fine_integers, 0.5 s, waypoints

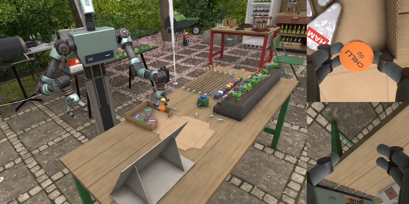R 432 -300 149, 30 14 -94, 37 90 25, 59, tips 0 -38 146, 12 37 147, -12 37 147. L 613 220 88, 0 0 -100, -7 100 0, 42, tips 0 29 145, 12 -30 146, -12 -30 147. Base. Camera 1671 -468 832, -76 44 -48, 54 84 -8
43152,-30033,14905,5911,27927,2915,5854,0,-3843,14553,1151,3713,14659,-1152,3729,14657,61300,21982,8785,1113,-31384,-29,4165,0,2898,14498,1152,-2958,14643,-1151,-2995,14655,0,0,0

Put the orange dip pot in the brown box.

43129,-30063,14896,5913,27928,2926,5854,0,-3832,14556,1152,3714,14663,-1152,3761,14661,61361,22307,3871,1116,-31384,-32,2711,0,2043,14311,1151,-2277,14530,-1152,-2327,14546,5,3,-1
